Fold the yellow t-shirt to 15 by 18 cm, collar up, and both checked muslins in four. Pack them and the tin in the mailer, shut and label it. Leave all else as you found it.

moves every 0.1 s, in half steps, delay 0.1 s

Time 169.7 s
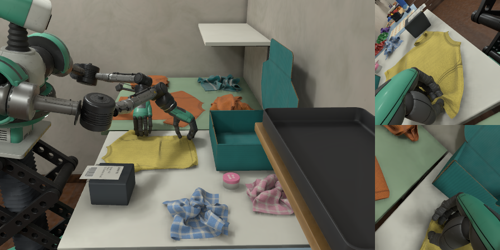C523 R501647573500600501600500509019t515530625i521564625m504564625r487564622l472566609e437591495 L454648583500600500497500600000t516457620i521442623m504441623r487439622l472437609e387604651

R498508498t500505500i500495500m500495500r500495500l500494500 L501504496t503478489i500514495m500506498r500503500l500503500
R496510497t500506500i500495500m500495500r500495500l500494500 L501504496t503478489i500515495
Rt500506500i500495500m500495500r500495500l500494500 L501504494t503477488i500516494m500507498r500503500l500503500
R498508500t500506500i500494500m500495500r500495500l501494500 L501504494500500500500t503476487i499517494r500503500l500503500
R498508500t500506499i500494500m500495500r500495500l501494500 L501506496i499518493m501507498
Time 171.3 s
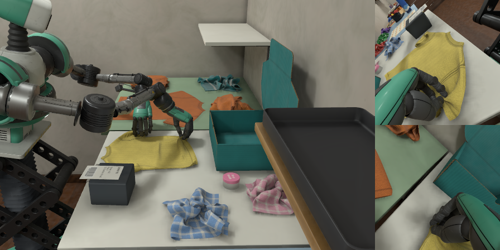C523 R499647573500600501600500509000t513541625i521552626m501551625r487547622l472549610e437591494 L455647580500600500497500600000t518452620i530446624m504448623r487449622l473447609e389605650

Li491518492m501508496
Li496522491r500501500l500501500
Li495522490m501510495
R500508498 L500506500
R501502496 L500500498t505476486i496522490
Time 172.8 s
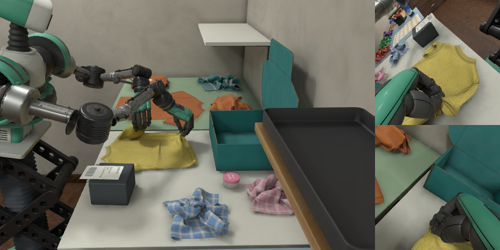C523 R500639568499598519600499509000t513541625i521551626m502552626r487547622l472549610e438593477 L455636571500600500497500600000t515450620i522442627m503446625r487452622l472450609e396606646

R501492476516500501500e492508458 L500490469
R499496482512500500500e492508468 L499492475
R500498488510500502500 L499496482
R499500494
L500500498
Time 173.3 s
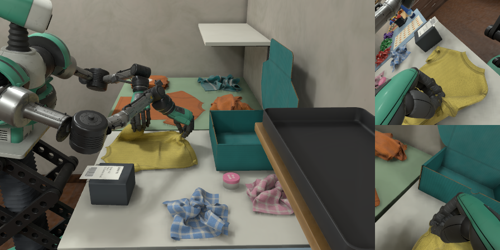C523 R500637562498594534600499509000t513541625i521551626m502552626r487547622l472549610e436595468 L455633563500600500497500600000t515450620i523443627m503446625r487452622l472450609e401608642

hold
hold
hold
R502500492504500499500 L500500492502500500500
R503500486508500500500 L499502482504500501500
R503502476512500500500 L501504472506500499500
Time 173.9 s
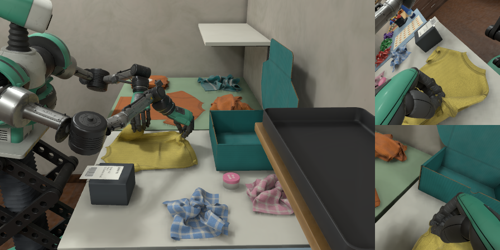C523 R500637562498594534600499509000t513541625i521551626m502552626r487547622l472549610e436595466 L455633562500600500497500600000t515450620i523443627m503446625r487452622l472450609e401608642

R503504474516500501500 L501506465506500499500
R503506472520500502500 L501508464508500500500
R503506474520500502500 L501512464508500500500
R503506474518500501500 L501514465506500499500
R503508476518500501500 L501516465506500501500
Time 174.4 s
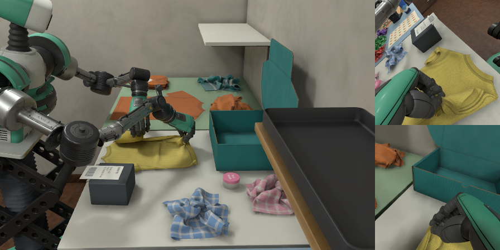C523 R501638555498588548600498509000t513541625i521551626m502552626r487547622l472549610e432599457 L455635554500600507497493600000t515450620i523443627m503446625r487452622l472450609e407610635

R502510478518500499500 L500518467506500499500
R502512480516502501500 L499520471506500499500
R503512482512502500500 L501520476
R502510488512500500500 L500520480504500501500
R502510490510500500500 L499518484
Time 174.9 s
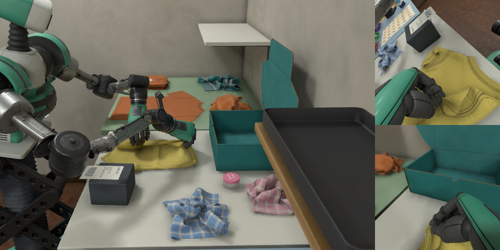C523 R501640550498580560600497508000t513541625i521551626m502552626r487547622l472549610e427603451 L456640546499599512497488599000t515450620i523443627m503446625r487452622l472450609e411612629

R502508492 L500512488502500498500
R501504496502500500500 L499506494
hold
hold
hold
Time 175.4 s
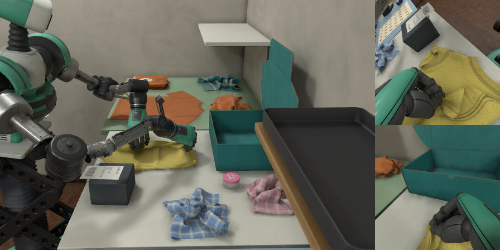C523 R502642549497577564600497508000t513541625i521551626m502552626r487547622l472549610e426604449 L456643543500599514497486599000t515450620i523443627m503446625r487452622l472450609e412613627

hold
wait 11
R501500506 L500502502494500501500
R502502513e507496507 L501502506485500501500
R501502516 L500504508480498500500
R501500515 L499504506482500501500
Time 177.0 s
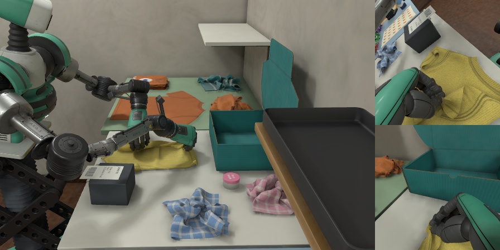C523 R502642550497577564600497508000t513541625i521551626m502552626r487547622l472549610e426604450 L456643544499600509497491600000t515450620i523443627m503446625r487452622l472450609e410614628

R502500509 L499502504488500500500
hold
L500500500
hold
hold
Rt507539478i497478489 Lt505476485
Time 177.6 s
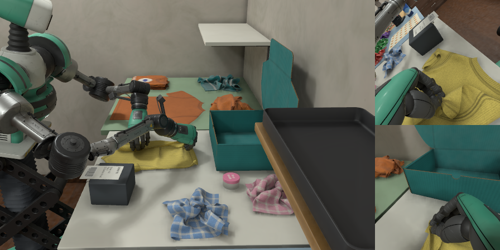C523 R502642552497577564600497508000t513541625i521551626m502552626r487547622l472549610e427604452 L456644544500600500497500600000t515450620i523443627m503446625r487452622l472450609e407615631

Rt506527486i498487494m502495496r500505500l499505500 Lt503489493i497513493m501503497r499492501l498493501
R500498498t503503497i500507501m501508499r500513501l498513501 L498500502498500500500t500515503i498493499m501487500r500483501l498483502
Rt502485500i500517500m501516500r500521500l500520500 L498500502496500499500t500534504i499484499m501478500r499474500l499474501
R500498498t503481500i501517499m501514499r500518501l500516500 Lt501539505i498480499r500480500l502475499
Rt501480501i501514498m501512500r500510499l501508499 L500500500496500499500i499482500m500484500r501489499l502484498
R500498498t500491500i500506499m501505500r500504499l501505499 L500500502496500501500t500511500i499491500m500493500r501492499
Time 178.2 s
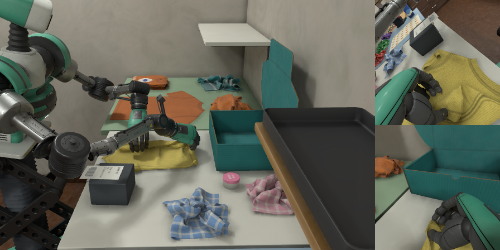C523 R503642552497577564600497508023t515529624i521567625m504567625r487567622l472568610e427604452 L455644545500600498497502600040t515481624i521426625m504425625r487427622l472422611e406616631

R500498498t500498500i500501500 L498500502496500501500t500502500
R500498498 L498500502
Rm500499500 L498500502498500500500
R500498498 L500500502496500499500
hold
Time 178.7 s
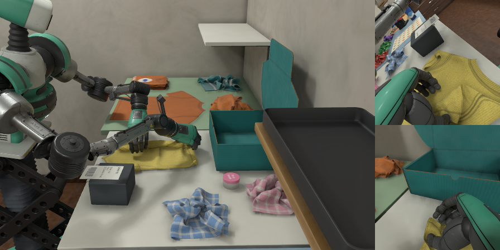C523 R503642551497577564600497508031t515524624i521570625m504570625r487569621l473572609e427604451 L455644545500600495497505600051t515486624i521420625m504421625r487421621l472418609e405616632

L498500500498500500500
R500500498
hold
hold
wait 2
R500492488496500499500 L501500486
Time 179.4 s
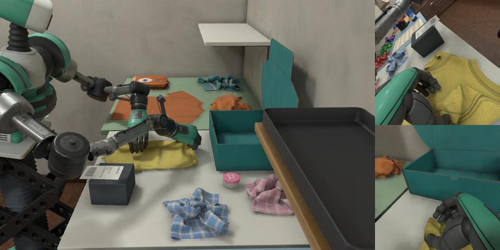C523 R503642551497577564600497508031t515524624i521570625m504569625r487569621l473572609e427603451 L455644545500600494497506600051t515486624i521420625m504421625r487420621l472418609e404616633

R499482473492500498500 L500500469
R500472459488500500500 L498500457
R497466451486498499500 L497500453
R496462444486496499500 L498498459
R494462446486494497500 L500500467
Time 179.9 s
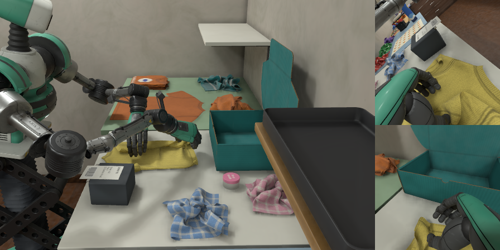C523 R503637543498581558600497508030t515524624i521570625m504569625r487569621l473572609e427599446 L455645537500600494497506600051t515486624i521420625m504421625r487420621l472418609e407618627

R494460446484494497500 L501500472
R492460448484494497500e489464463 L501500474
R490460447487494495500e488462465 L500500478
R490462447487494495500 L499498482
R488462447484494497500 L499498484
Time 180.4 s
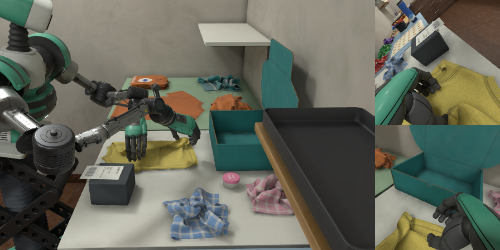C523 R501627529498588547599495513030t515524624i521570625m504569625r487569621l473572609e424591436 L455645530500600494497506600051t515486624i521420625m504421625r487420621l472418609e410619622

R488462447484492497500 L499500485
R490464447486492497500 L500500490
R490466445486490497500 L501500494500498500500
R488468445487486495500 L501496494500494500500
R489468443489480496500 L501492496502490500500
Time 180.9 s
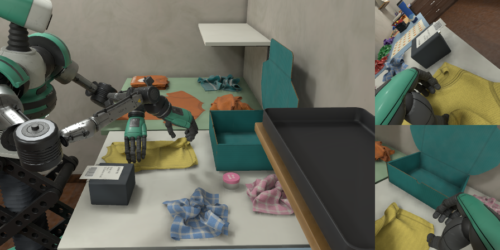C523 R498619516498593536598494519030t515524624i521570625m504569625r487569621l473572609e419584428 L455645526500600494497506600051t515486624i521420625m504421625r487420621l472418609e411619620

R489468443491478494500 L503486496502488500500
R489468443489478494500 L507482497504488501500
R489470443489478496500 L509476498504488501500
R489472443489476496500 L509470498502490500500
R487474440491476496500 L511468498502490500500
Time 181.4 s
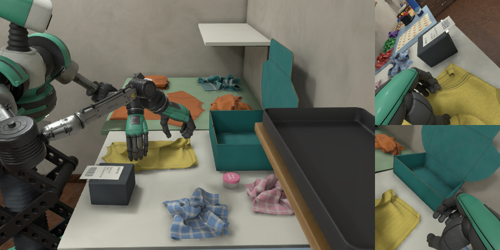C523 R495610499498597524592492539030t515524624i521570625m504569625r487569621l473572609e412580421 L457641525500600496487504599051t515486624i521420625m504421625r487420621l472418609e413618618

R487474440489478494500 L513466498504488501500
R487474440489478494500e473482481 L515460499504488501500
R487474442489478496500 L513458498504490501500
R486478446491480496500 L515460499502490500500
R487482451493482497500 L512464500502490500500
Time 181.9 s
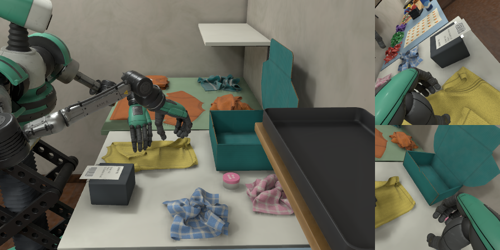C523 R492603483498599514582493557030t515524624i521570625m504569625r487569621l473572609e405576416 L460632525499600499477501597051t515486624i521420625m504421625r487420621l472418609e418615616

R491486462493486497500 L510472500502492500500
R493488472494490497500 L506478499502496498500
R496494487
hold
R500500500
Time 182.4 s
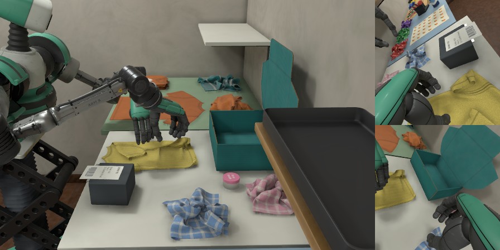C523 R490600473500600509574494567030t515524624i521570625m504569625r487569621l473572609e401575414 L462625525500600500471500596051t515486624i521420625m504421625r487420621l472418609e421612614

hold
R500500500500498500500 L502498502t500496500i500503500m500503500r500503500l500502500
L506498511t500494500i500505500m500505500r500505500l500504500
R498498502498496500500 L510500522i500505500m500505500
R496498501498494500500 L516500534502502500500t500496500i500505500m500505500r500505500l500504500
R495500503498492500500 L521500541502504500500t500496500i500505500m500505500r500505500l500504500
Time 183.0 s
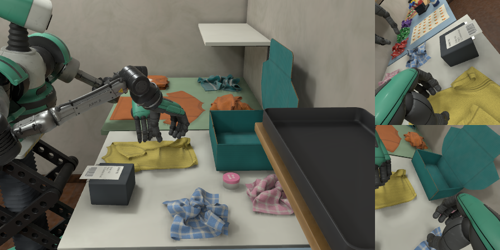C523 R489600473500600508573495568030t515524624i521570625m504569625r487569621l473572609e402575414 L464625528500600500472500596041t516481624i521425625m504425625r487425621l472422609e420612616

R496502501498492500500 L524500545502506500500l500504500
R493500503498490500500 L524500543502506500500m500501500r500502500l500503500
R491500502498490500500 L526498544504506501500t500489498i500506499m500503499
R491500504496490499500 L526498544504506501500t500499500i500501500m500501500
R491502504496492499500 L526498544t500492498i500505499m500503499
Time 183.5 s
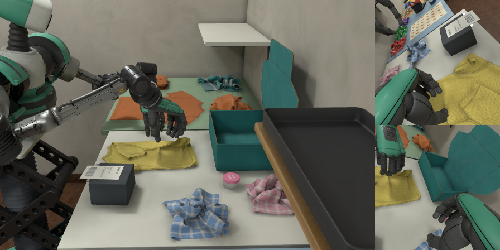C523 R488600474499600506567496574030t515524624i521570625m504569625r487569621l473572609e402575415 L470625540499600503477497597028t516474624i521432625m504430625r487429621l472427609e419610621

R489502506498492500500 L528500544502504500500t499504501i500497501m500499501
R487502506498490500500 L529500542504506501500i500498500m500499500
R487502506498490500500 L531500541504506501500
R487502506498490500500 L531500541504506501500m500499500
R484504507496488499500 L531500541502506500500t500501500
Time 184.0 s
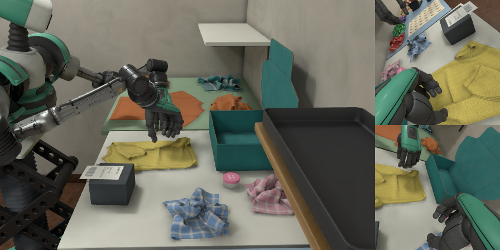C523 R485601475500600504561497579030t515524624i521570625m504569625r487569621l473572609e402575415 L477625550499600505481495598031t515476624i521430625m504430625r487429621l472427609e419607624

R484504509496488499500 L531498539502506500500
R484504509496490499500 L534498537504506501500
R482502509498490500500 L536498535504506501500
R480504508498488500500 L536502535504506501500
R480504508498486500500 L536504533504506499500
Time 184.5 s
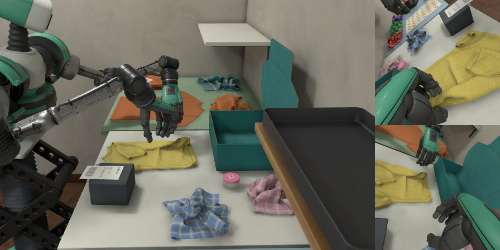C523 R481602477500600501552499585030t515524624i521570625m504569625r487569621l473572609e401575414 L486625561498600508487492599032t515477624i521430625m504430625r487429621l472427609e422603624

R480504510498486500500 L537510532506506499500
R480506510500486502500 L537516528508508500500
R480506510500488502500 L536524523508508502500
R479506512500488500500 L533530521506506499500
R479506514500486500500 L529536518506506499500
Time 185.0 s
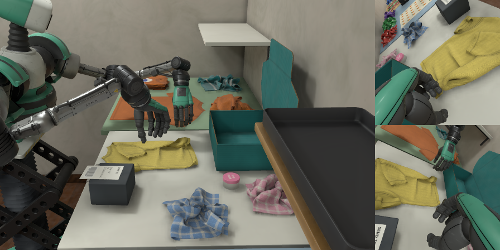C523 R475604480500600500542500591030t515524624i521570625m504569625r487569621l473572609e400576414 L496630569498599514494486599032t515477624i521430625m504430625r487429621l472427609e426599620

R476508518500486500500 L521540508506506499500
R474510519500486500500 L511544496506504499500
R474512519502486500500 L504538480
R475512522502484500500e500496500 L500528467
R475512522500486500500 L500516455
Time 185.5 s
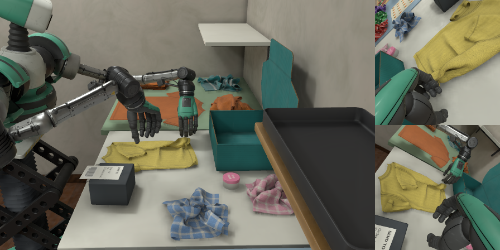C523 R469607485500600500529500596030t515524624i521570625m504569625r487569621l473572609e399576413 L500640568499598518497482598032t515477624i521430625m504430625r487429621l472427609e428600616

R475514522500486500500 L501508451
R478516520500488500500 L502504447
R478516520500488500500 L500504447
R480516521500488500500 L500506449502500500500
R482516521500486500500 L502510449
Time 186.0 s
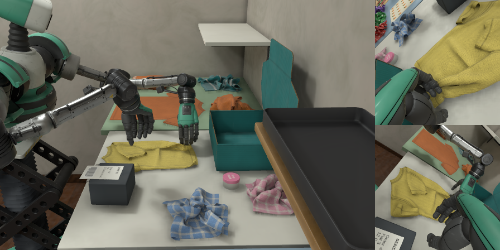C523 R463611491500600500518500598030t515524624i521570625m504569625r487569621l473572609e399577414 L500642555499598518497482598032t515477624i521430625m504430625r487429621l472427609e430601608

R484516521500486500500 L502510449504500501500
R483518523500488500500 L502504449e510488469
R483518525500488500500 L500488455498500498500
R485520528500490500500 L501474464494500499500
R486520528502492500500 L501462465492500498500
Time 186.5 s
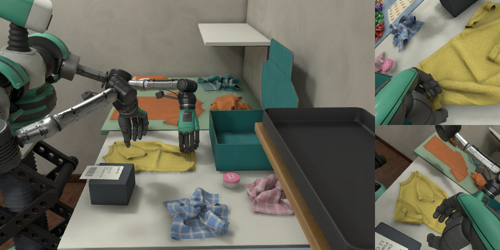C523 R459615497500600500506500600030t515524624i521570625m504569625r487569621l473572609e402579415 L500642543499598519497481598032t515477624i521430625m504430625r487429621l472427609e433599600

R489520524502492500500 L500460467490500500500
R490520520500494500500 L501466464490498500500
R490522520500494500500 L502474458490496500500
R492522519 L505478454490494498500
R493520517500496500500 L507482454490494498500
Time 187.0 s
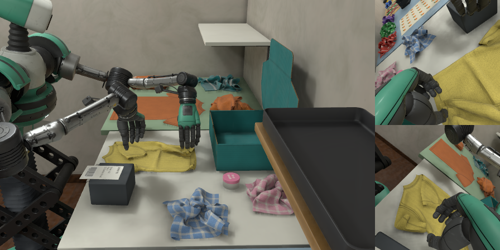C523 R457620502500600500501500600030t515524624i521570625m504569625r487569621l473572609e404581417 L501635534499599512495488599032t515477624i521430625m504430625r487429621l472427609e434596595

R493518517 L511484455490494498500
R491518515500496500500 L511486455490494500500
R494518511 L512490458492494500500
R497516507500498500500 L511492461494496499500
R497512506500498500500 L508496469494498499500
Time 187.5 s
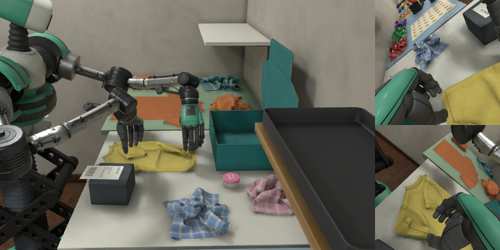C523 R455626506500600500497500600030t515524624i521570625m504569625r487569621l473572609e406584418 L504631520499600503490497599032t515477624i521430625m504430625r487429621l472427609e435594587

R497508504 L504498478496498499500e502490490
L502500488e502492498
R500500502 Le500494502
L500500500
hold
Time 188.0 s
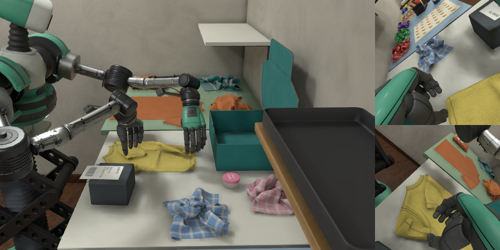C523 R454628507500600500497500600030t515524624i521570625m504569625r487569621l473572609e406585419 L505630516499600501488499599032t515477624i521430625m504430625r487429621l472427609e436591584

hold
R496506501t500502500i500498500m500497500r500498500l500497500 L497506493
R493516503t500503500i500499500m500499500r500497500 L496514489498502500500
R489526504t501514497i500494499m500496499 L495522483498504500500e500498492
R489532504t499500500i500500501m499500500 L496526481500504500500e502492490
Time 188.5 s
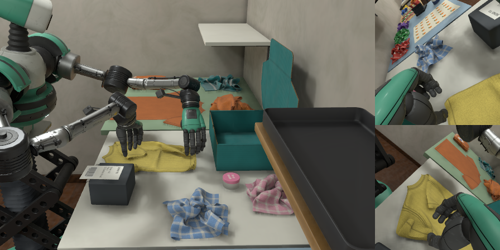C523 R454630508500600500497500600027t515526624i521568625m504567625r487567621l472569609e406585419 L505632515499600500489500599032t515477624i521430625m504430625r487429621l472427609e436591583

R489534504t501509498i500495499m500496499 L497530483500504500500e500490488
R491538502t499495502i500501501m500500501 L496534487500506500500e500494488
R495536503t500503500i500497499m500499500 L498534491e500496490
R498538502t499495502i500502501m500502501 L499536496e498500491
R500532500i500501500m500501500 L500532500e497500493
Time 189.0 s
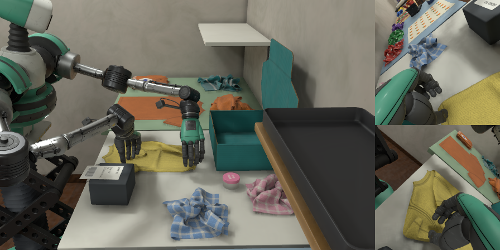C523 R452639508500600500496500600020t515530624i521565625m504565625r487567621l472569609e405588418 L504640511499600500493500600032t515477624i521430625m504430625r487429621l472427609e436590580

R498530500 L500530500e499500496
R500524500t500498500 L498524500e501502496
R500516500 L500518502e500502498
R500508500
hold
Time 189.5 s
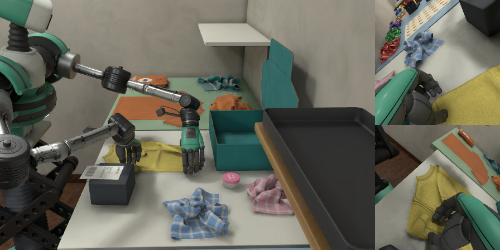C523 R452646508500600500496500600024t515527625i521566625m504566625r487567621l472569609e405590419 L504647511499600500493500600032t515477624i521430625m504430625r487429621l472427609e435590579

L500502500
hold
Rt500503500i500498500m500497500r500498500l500497500 Lt500498500i500502500m500503500r500502500l500503500
Rt500506500i500496500m500495500r500496500l500495500 L500502502t500495500i500504500m500505500r500505500l500505500
R500498498i500496500r500496500 L499502506l500505500
R501500496t500505500i500495500m500495500r500496500l500495500 L501502506i500504500m500505500r500505500l500505500
Rt500505500i500495500m500495500r500496500l500495500 L501502506t501496500i500504500m500505500r500505500l500506500e502494509
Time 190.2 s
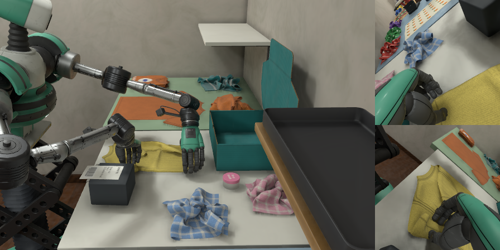C523 R451646508500600500496500600016t515532625i521563625m504562625r487563621l472565609e404590419 L504647512500600500493500600025t514474624i521433625m504434625r487433621l472431609e435590580

R500500498t500505500i500495500m500495500r500496500l500495500 L499502506t500497500i500504500m500505500l500506500e504492509
R500500498t500505500i500495500m500495500r500496500l500495500 L498502508t500496500i500504500m500505500r500505500l501506500e504494511
R499500496t500505500i500495500m500495500r500496500l500495500 L499502506t500497500i500504500m500505500r500505500l501506500e502500509
Rt500505500i500495500m500495500r500496500l500495500 L501502506t500497500i500504500m500505500r500505500l500506500
R500500498t500506500i500495500m500495500r500495500l500495500 L501502506t500497500i500504500m500505500r500505500l500506500
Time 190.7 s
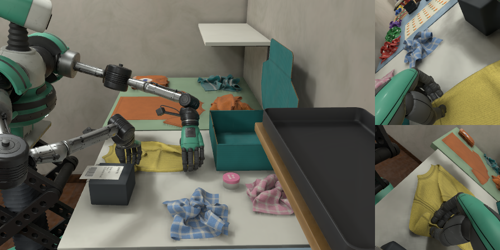C523 R451646507500600500496500600003t515538625i521556626m504555626r487558621l472557609e404590419 L504647513500600500493500600013t515468624i521439625m504441625r487440621l473440610e436588582

Rt500507500i500494500m500494500r500495500l500495500 L498502508t500497500i500504500m500505500r500505500l500506500
R500500498t500507499i500493499m500494499r500495500l501495500 L498502508t500497501i500504500m500505500r500505500l500506500
R500500498t500505498i500494498m500497498r500494500 L499502506t500497501i500505500m500505500r500505500l500506500
Rt501522492i498487495m501492496 Lt500497501i500505500m500506500r500505500
R500500498t504537484i497480491m501488494l500499500 Lt500495500i500506500m500506499r500505500
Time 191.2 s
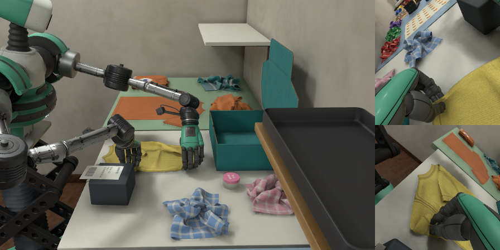C523 R451646507500600500496500600000t515539626i522553627m504551627r487551621l472550609e404590418 L504647515500600500493500600002t515463624i521444625m504447626r487447622l472448610e436589584

Rt506548475i497476488m501486493 L502504502t500494500i500507499r500504500
Lt500495499i500508498
Lt502482494i499511496m501507497
Lt504467485i498518492m501512494
Lt506456476i497524488m501515491
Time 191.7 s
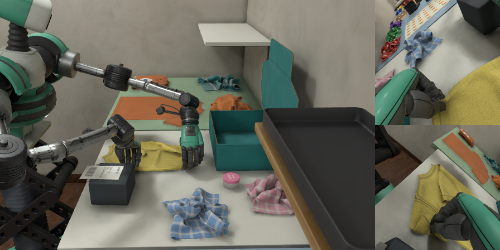C523 R451646506500600500496500600000t516541626i522552626m505550626r487547621l472549609e404589418 L504647515500600500493500600000t515463626i521447626m504449627r487453622l472451610e436589584

hold
Lt505457476
hold
hold
R500492502 L498502502
R500484502 L498498502498502500500
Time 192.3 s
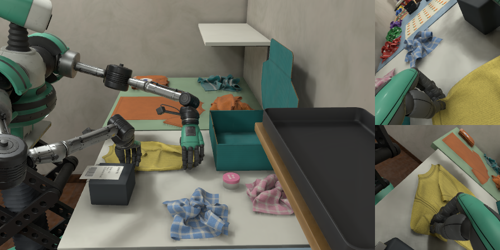C523 R451646507500600500496500600000t516541626i522552626m505550626r487547621l472549609e404589418 L504647515500600500493500600000t516461625i522447626m505448627r487453622l472451610e436589584

R501474506 L499494504496500501500
R500468510 L499490504494500501500
R500464512 L499486504492500498500
R499466514 L499486504492500498500
R501468518e517488507 L499488506490500500500
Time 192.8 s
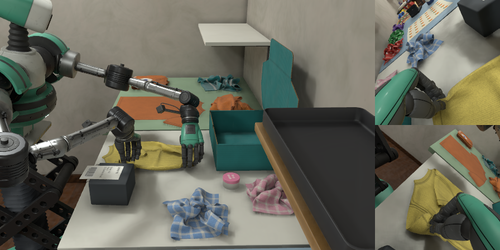C523 R452640508500600500496500600000t516541626i522552626m505550626r487547621l472549609e405588419 L504645516500600496493504600000t516461625i522447626m505448627r487453622l472451610e436590587

R500470520 L498490508488500500500
R500472522 L500492510488500500500
R499474526 L500492512488500500500
R499476528 L500492512488500500500
R498480530 L499492514488500500500
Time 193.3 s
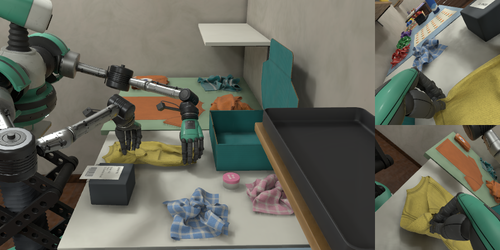C523 R452632514500600500496500600000t516541626i522552626m505550626r487547621l472549609e409586421 L504643517501599486493514599000t516461625i522447626m506448627r487453622l472451610e436592593

R500484531 L500494512488500500500
R501486527 L500496512490500500500
R500490520 L498496508494500499500
R499494514 L499498506496500499500
R498496508
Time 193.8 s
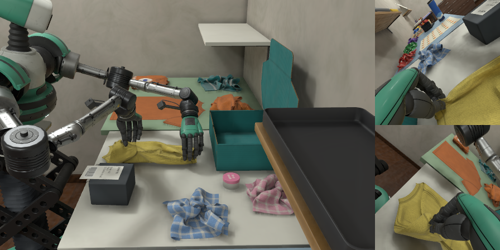C523 R452628521500600500496500600000t516541626i522552626m505550626r487547621l472549609e414587425 L504641520501597477493523597000t516461625i522447626m506448627r487453622l472451610e434595598

L500500502
hold
hold
R498502508498500500500 L499500504496500499500
R499504516 L499500506494500501500
R501506525496500499500 L500500512490500500500
